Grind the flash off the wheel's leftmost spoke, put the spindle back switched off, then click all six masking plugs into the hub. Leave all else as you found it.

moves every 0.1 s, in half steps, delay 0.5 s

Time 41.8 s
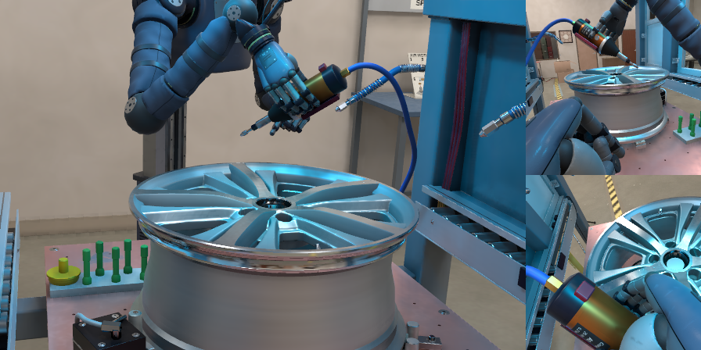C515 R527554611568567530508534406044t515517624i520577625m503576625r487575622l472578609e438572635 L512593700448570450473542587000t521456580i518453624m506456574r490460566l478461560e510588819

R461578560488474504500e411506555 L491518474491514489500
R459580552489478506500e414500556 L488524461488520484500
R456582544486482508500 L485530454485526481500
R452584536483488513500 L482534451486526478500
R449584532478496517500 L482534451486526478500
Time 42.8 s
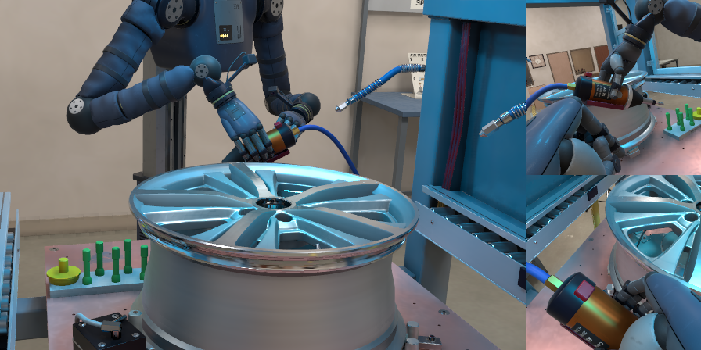C515 R503594646540583538544519412044t515517624i520577625m503576625r487575622l472578609e398579661 L509601689450573453498554584000t521456580i518453624m506456574r490460566l478461560e519591808

R445580514476498518500e479492551 L482532453486526478500
R453570514479498516500t502546482r500494499l496496500e485496547 L480532457484526479500
R461556512484500512500e492498539 L474532462487524483500
R473536508489500509500e498498527 L466534466493516488500
R482520506492500506500t501546483m501489498l497495500e501498514 L464532470497506492500
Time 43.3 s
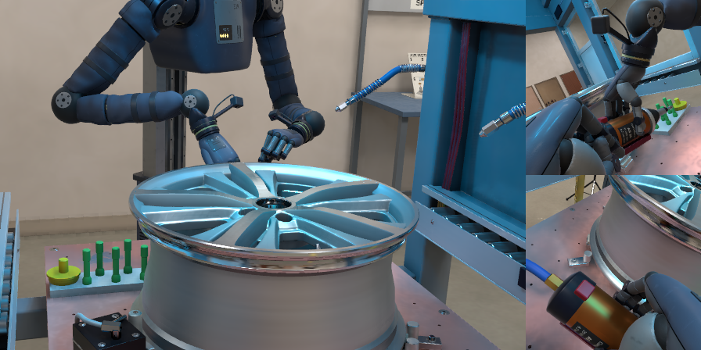C515 R488620651524595518543507410044t516517624i520577625m503575625r487574622l472577609e385576676 L504610675453576455529561573000t521456580i518453624m506456574r490460566l478461560e525592791

R491504502e499498506 L468524482
R497496502498500501500 L476514491
L489506499
R500492503
Rt500546482r501494499l498496500
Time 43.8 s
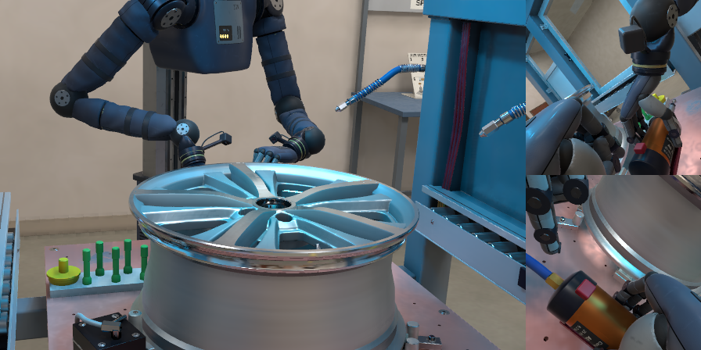C515 R476639653511599502543497410044t517516624i520577625m504575625r487574622l471577609e382575688 L498620663456579456554562557000t521456580i518453624m506456574r490460566l478461560e525592773

hold
hold
hold
R500494500
R502496499t499546482 L500500500
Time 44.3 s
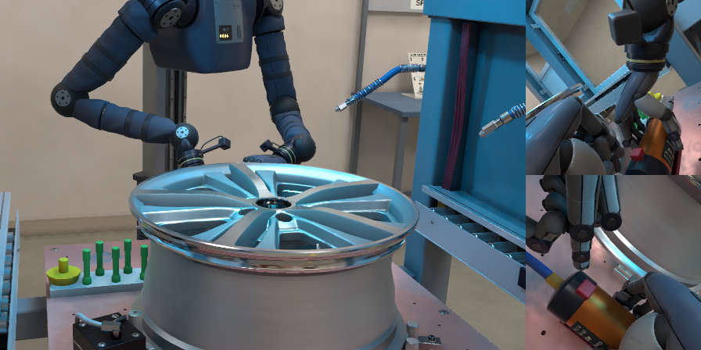C515 R475641653509600500543496410044t517516624i520577625m504575625r487574622l472576609e382575689 L493624660457579456555561556000t521456580i518453624m506456574r490460566l478461560e522592770

hold
L500498500
hold
hold
L496500501
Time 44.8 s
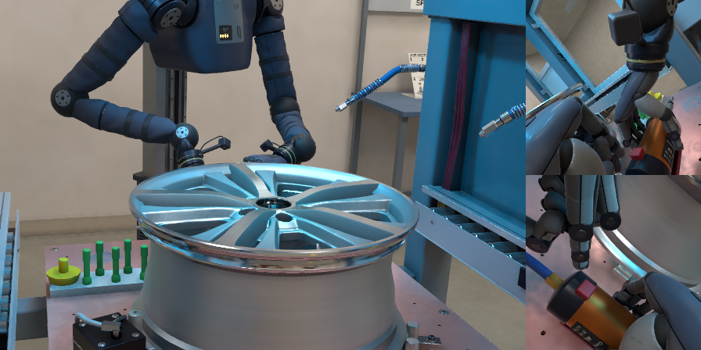C515 R475641653509600500543496410044t517516624i521576625m504575625r487574622l472576609e382575689 L493624660457579456555561556000t521456580i518453624m506456574r490460566l478461560e522592770

L476502498
L456504496
L452510494
L461516495
L482520499
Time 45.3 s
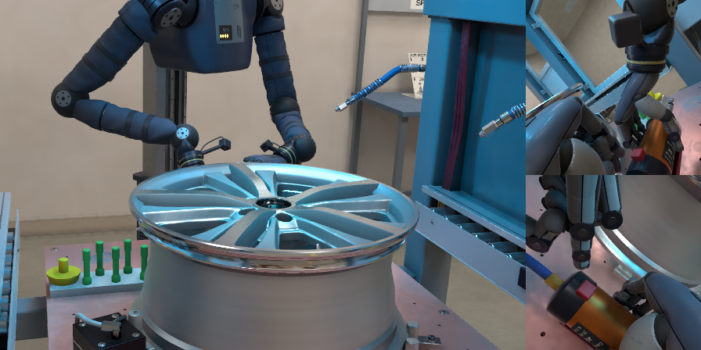C515 R475641652509600500543496410044t516516624i521576625m504575625r487574622l472577609e382575689 L493624660457579456555561556000t521456580i518453624m506456574r490460566l478461560e522592770

Rt498546483l498496500 L504520502
L519510505
L523500507
L522498509
L520498507
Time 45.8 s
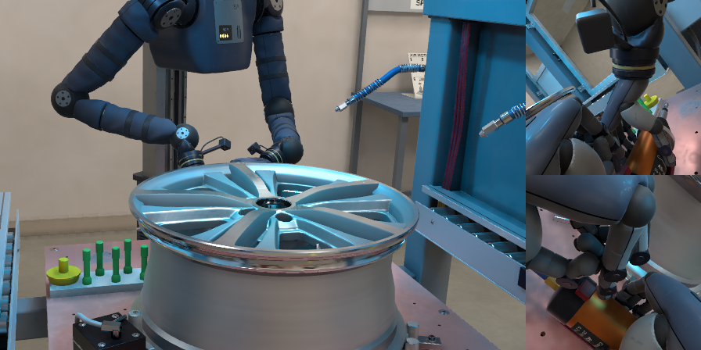C515 R475641652509600500543496410044t516516624i521576625m504575625r487574622l472577609e382575689 L483627658457579456555561556000t521456580i518453624m506456574r490460566l478461560e516593768

L512498506i500502499
L504494505
L499480506
R498496501501498502500 L499466508i499500500
R498508501504496505500 L517456515i500502500
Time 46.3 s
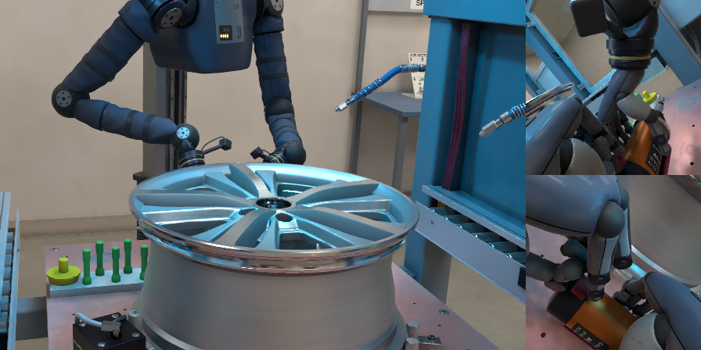C515 R476641652509600500543496410045t515516624i521576625m504575625r487574622l473577609e382575689 L488629659457579456555561556000t521456580i517451625m506456574r490460566l478461560e518593769

R499520498508496507500 L538452524i500501500
R500528497509494508500 L545458523i500501500
R500528497509494508500 L540468520
R500522500505496506500 L528476514
R500512500502498503500 L516486511
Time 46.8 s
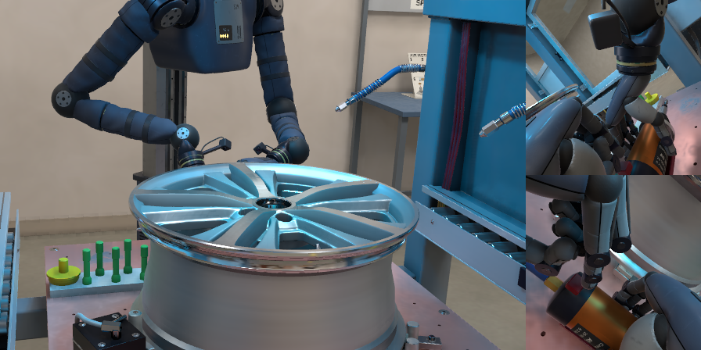C515 R475641652509600500544497410045t515516624i521576625m504575625r487574622l473577609e382575688 L489625660457579456555561556000t521456580i517452624m506456574r490460566l478461560e519593771

R498506501 L505492506
R498504501t500547483i500473492r501492498
hold
hold
hold
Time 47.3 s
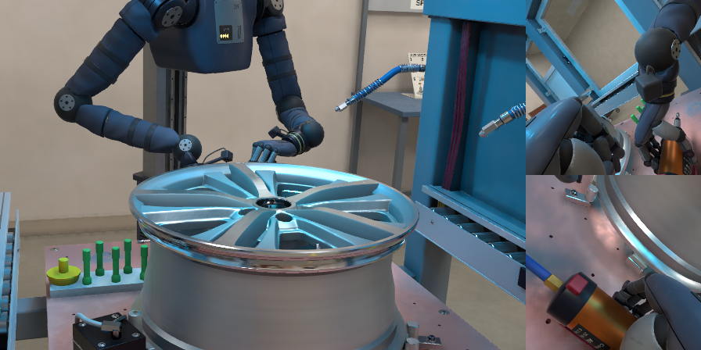C515 R475650652502600508547506412045t514516624i521576625m504575625r487574622l472577609e385578683 L499615665457579456555561557000t521456580i517453624m506456574r490460566l478461560e527591776

hold
Rt500542486i500475493m500491498r500493498l499497501 L505492514502494506500
R500498503t499520496i500489498m500496499r500497499l499498500 L511484527507486512500
R500478503t500499500i500501500m500501500r500501500l499500500 L515478539511480517500
R498450501t500498500i500502500m500502500r500502500l499502500e486486485 L517472545513476520500
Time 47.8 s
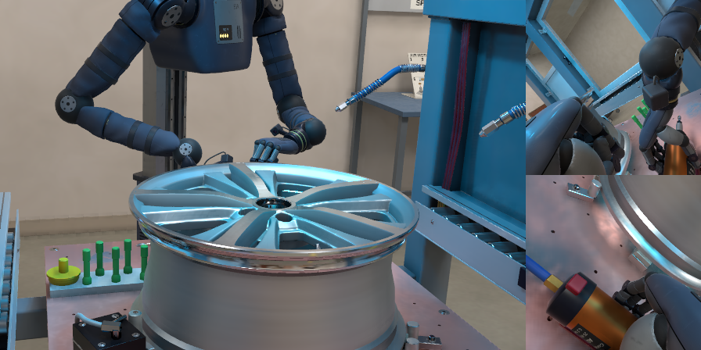C515 R475652652501600508548507412045t514516624i521576625m504575625r488574622l473577609e386578683 L500614666457579456555561556000t521456580i517453624m506456574r490460566l478461560e527591776

R499418496t500498500i500503500m500503500r500503500l499503500e479478476 L518470549516472521500
R492406493500502500500t500499500i500502500m500503500r500504500l500505500e476476475 L516472548516472521500
R480422477497514502500t500491500i500510500m500510500r500510500l500510500e484484492 L518472547513474520500
R472442463492524503500t500490500i500511500m500510500r500512499l501508500e492494509 L517472545513474520500
R471460462491526504500t500494500i500506500l501503500e497500515 L518472547514472522500
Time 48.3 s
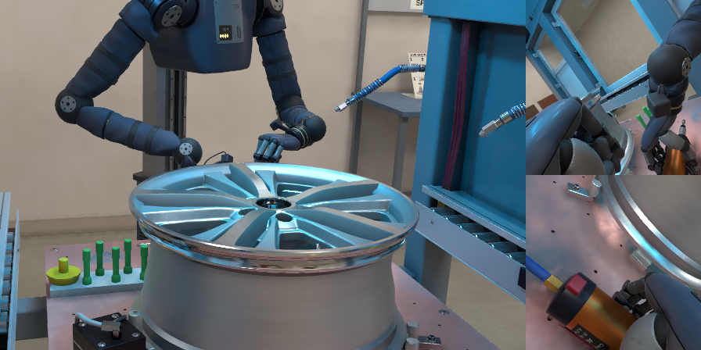C515 R475650652501600508548507412050t515513625i521578625m504577626r487576622l473578609e385577682 L502610672454577456542562566000t521456580i517453624m506456574r490460566l478461560e526592787

R473470465491524504500r500504499l500502499e499502511 L518472547514472522500
R479480473494518502500 L518470547514474522500
R487488483496512501500t500501500l500502500 L517472545514474522500
R493494490l500499501 L516476541513478517500
Rl500499501 L514480535511482514500
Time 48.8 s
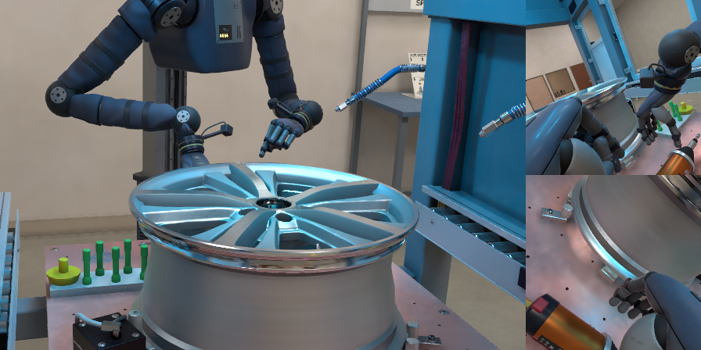C515 R472630647501600505539504408066t515506625i521587625m504586626r487586622l472589609e381573680 L506603684452574454514559580000t521456580i517453624m506456574r490460566l478461560e523591802

R500500500l500501500 L509484526509486511500
Rl500501500 L505490516504490509500
hold
hold
hold
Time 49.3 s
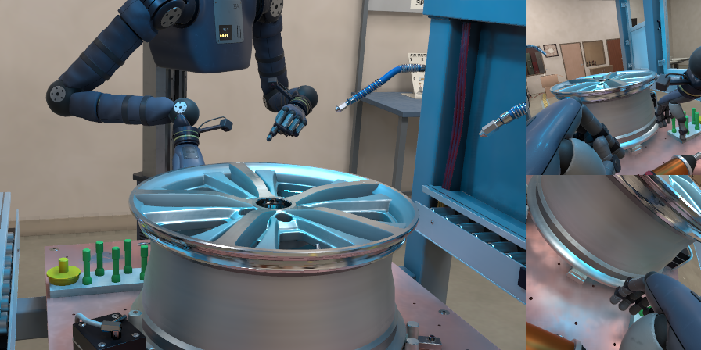C515 R467625641500600500525500403069t515504624i521589625m504589626r487590621l473591609e381573682 L511595696449571451482547586000t521456580i517453624m506456574r490460566l478461560e516589816

hold
hold
R502500499 L500500500
hold
hold
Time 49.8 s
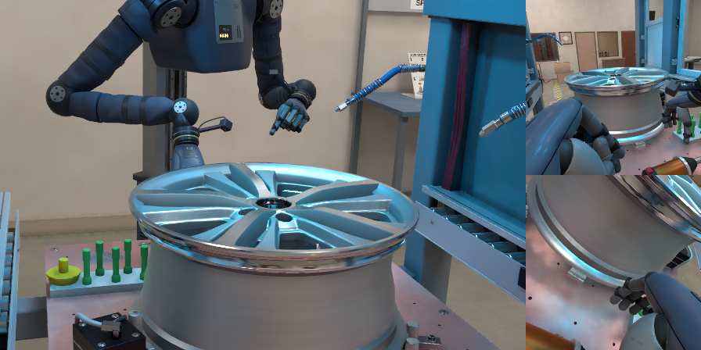C515 R467625641500600499525499403069t515505624i521589625m504589626r487590621l473591609e381573682 L512593700448569450473543586000t521456580i517453624m506456574r490460566l478461560e513587820

hold
Ri500501500
Rt500496500i501505500m500503500r500493500l500499500
Rt500490500i502511500m501509500r501469490l502481502
Rt501486499i503513499m502514500r502453466l506456490
Rt501488499i502508500m502514500r503462450l506450464
Rt500493499i501506499r502484459l503472453
Rt500497499l500493466
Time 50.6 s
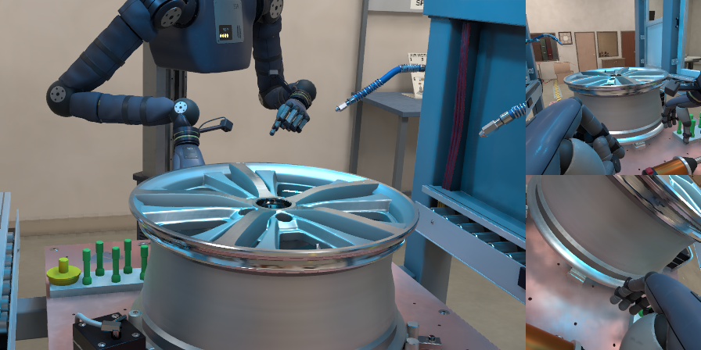C515 R467625640500600500525500403071t515504625i521590626m504589626r487588621l473590609e381574682 L512593700448569450473543586000t521456580i517453624m506456574r490460566l478461560e513588820

Rl500502488
Rr500500498l501500498
R494500492500502500500t500513501i500492501m500492499l501501496
R485500477500504500500t500517501i500488501m500488499
R476498463500506500500t500515501i500487500m500489500
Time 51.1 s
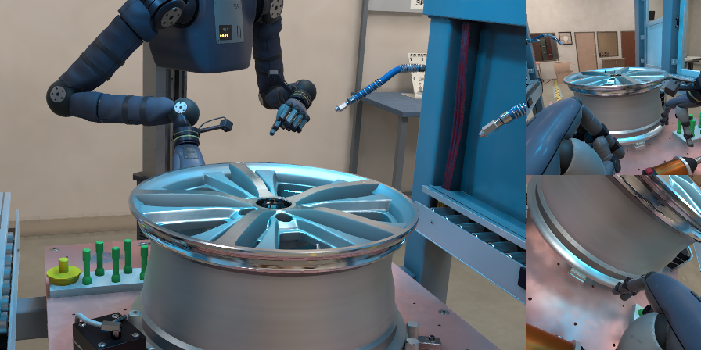C515 R467625640500600500525500403096t515489623i524605625m506606626r490540570l479537569e381574682 L512593700448569450473543586000t521456580i517453624m506456574r490460566l478461560e513588820

R474496457500506500500t500513500i500489500m500487500
R476496455500506500500t500515500i500488500m500488500
R476496455500506500500t500514500i500488500m500488500e489482476
R474496457500506500500t500512500i500488500m500488500 L502500499
R474496457500506500500t500508500i500488500m500488500
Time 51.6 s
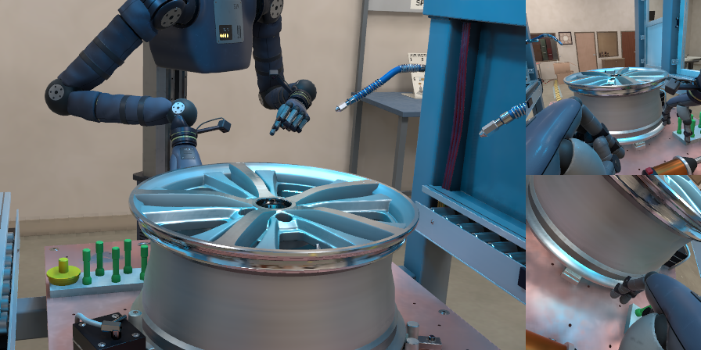C515 R465625637500600500523500403079t515502624i524595626m506597625r490540566l479539560e380573681 L512593700448569450473543586000t521456580i517453624m506456574r490460566l478461560e513588820

R474496457500506500500t500501500i500495500m500489500
R475496454500506500500t500502500i500495500m500495500
R473496455500506500500m500499500
R474496457500506500500t501516496i499490498m500494498r500500498l500500499
R474496457498506501500t500503499i500498499m500498499r500500499l500501500e494486479
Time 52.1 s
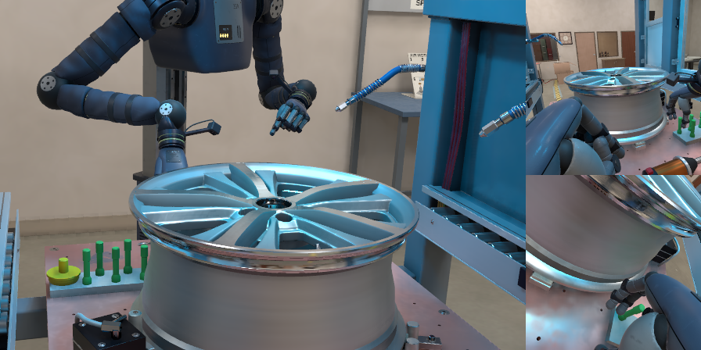C515 R458624625500600500518500402041t515521624i524576625m506578625r490540566l479539559e377568676 L512593700448569450473543586000t521456580i517453624m506456574r490460566l478461560e513587820

R476496455498506501500t501513497i499493499m500492498r500500498l500500499
R476498455500506500500t499493502i501504501m500502501r500500501l500500501
R474498457500506500500
R477506460500506500500
R480524467
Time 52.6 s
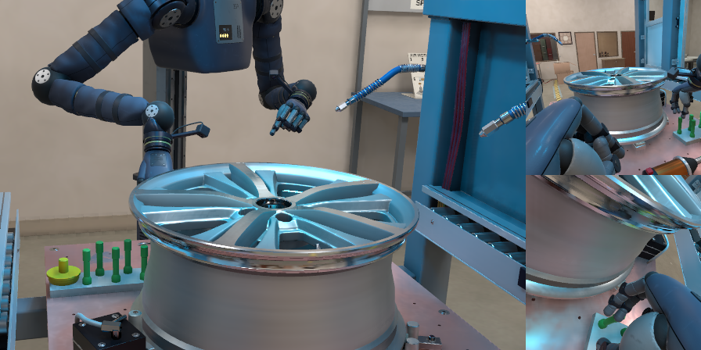C515 R451623612500600500512500401021t516531623i523565624m506567624r490540565l479539559e375565673 L512593700448569450473543586000t521456580i517453624m506456574r490460566l478461560e513588820

R487532477500502500500
R494532489
R499522498
hold
hold
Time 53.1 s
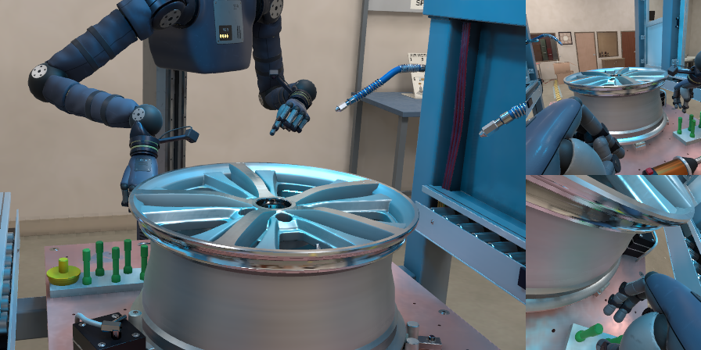C515 R445625600500600500507500400028t515525624i524569625m506569625r490540566l479539560e375563668 L512593700448569450473543586000t521456580i517453624m506456574r490460566l478461560e513588820

hold
hold
R499518498t500506500i500496500m500496500
R500534497e510510500
R500534497i500495500m500496500e510510500
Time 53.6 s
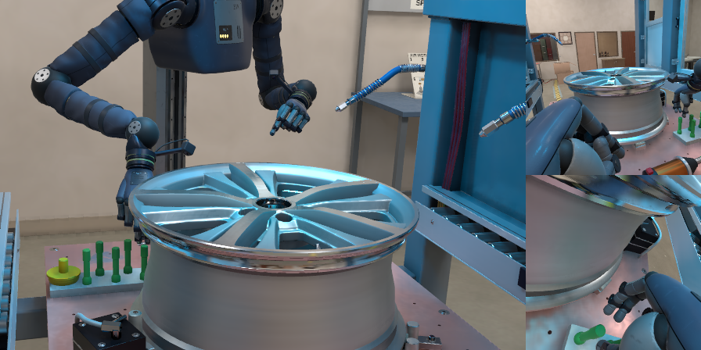C515 R444630599500600500506500400029t515525624i524569625m506569625r490540566l479539560e377564668 L512593700448569450473543586000t521456580i517453624m506456574r490460566l478461560e513588820

R502526499t500504500i500495500m500496500e508510501
R501516502t500504500i500495500m500496500e504506502
Rt500504500i500495500m500496500
Rt500505500i500495500m500496500
Rt500505500i500495500m500496500
Rt500500499i499499500m500498500
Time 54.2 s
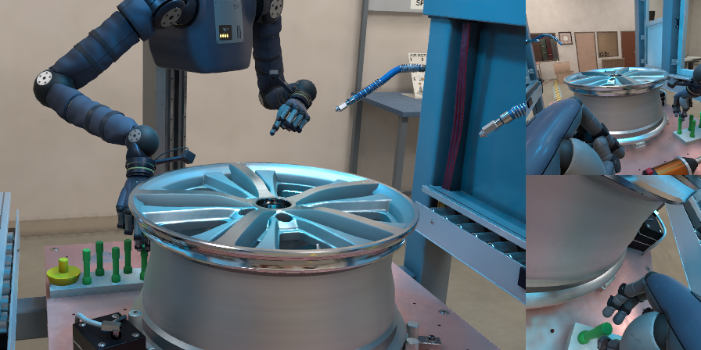C515 R444636598500600500506500400018t515531624i524564625m506564625r490540566l479539560e379567668 L512593700448569450473543586000t521456580i517453624m506456574r490460566l478461560e513588820

Rt501507498i499497499m500498499r500500499l500500499
Rt501513496i498495498m500496498r500500497l500500497
R500498500t502518494i499492497m500494497l501500497
R500488500t502516495r500500497
R500476500i498491497m500492497r500500497l501501498
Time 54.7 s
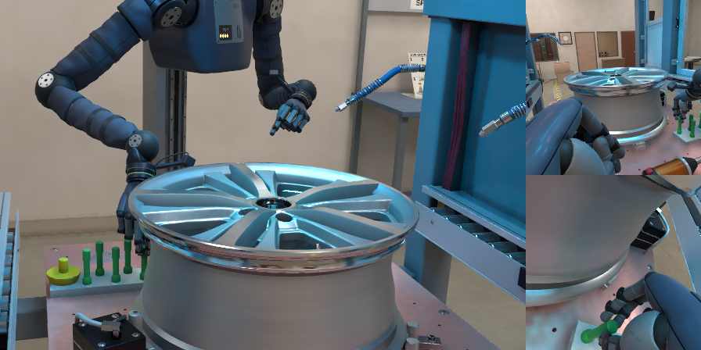C515 R444637598500600500506500400009t515534625i524558626m506560625r490540566l479539560e379567669 L512593700448569450473543586000t521456580i517453624m506456574r490460566l478461560e513588820

R500460500r500500497l501500498
R498444501498502501500r500500497l500500498
R497422502494504502500r500500497l500500498
R496404505488508504500e483478501
R496396508480512507500r500501498l500501498e490486503
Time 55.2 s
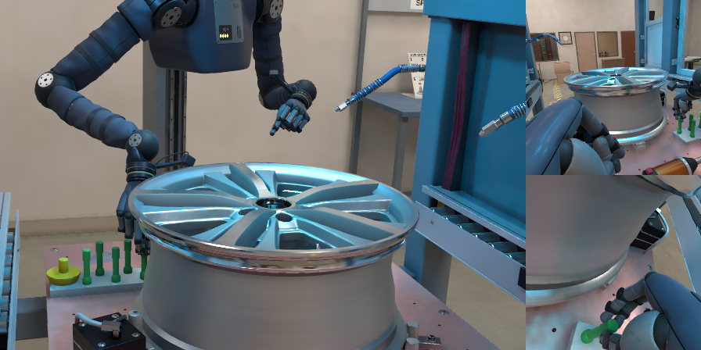C515 R444635598500600500506500400006t515537624i525558625m506559625r490540563l479539557e378566668 L512593700448569450473543586000t521456580i517453624m506456574r490460566l478461560e513588820

R496396505474516509500e497498502
R500396497476514511500e505500484
R506396485481510512500t501515495r499501499l500501499e511494459
R512400473488504514500e516482435
R516402465493498518500e522472420
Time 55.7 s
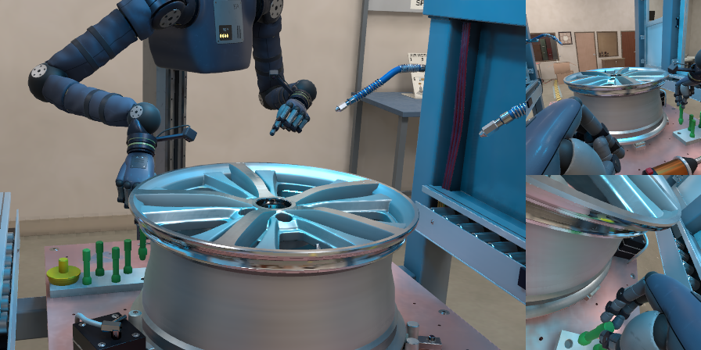C515 R443618599499600495503495400007t515537624i524558626m506558625r491540559l479540553e374562668 L512593700448569450473543586000t521456580i517453624m506456574r490460566l478461560e513588820

R521404461496494518500r500501499e527464414
R527408459498494517500e532456410
R540416454498492514500e543442404
R556426452501490512500e547428404
R574446451505488504500e549424412
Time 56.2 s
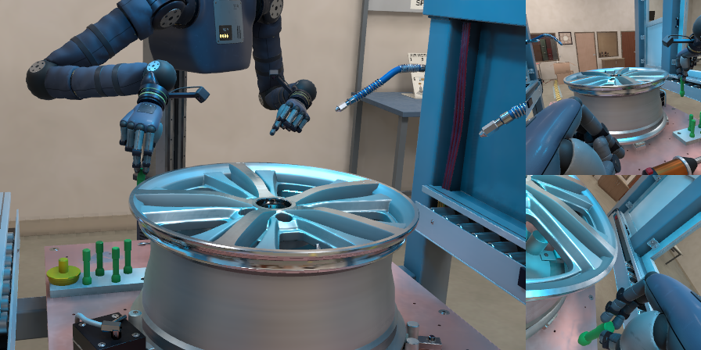C515 R444590596488597477495476403007t515536624i524558626m506558625r490541557l478541552e376559661 L512593700448569450473543586000t521456580i517453624m506456574r490460566l478461560e513588820

R582466452511486494500e544420429
R568484463510488493500e533412447
R550494477508490494500e519420465
R541500484505492494500e521464479
R539500485505494494500
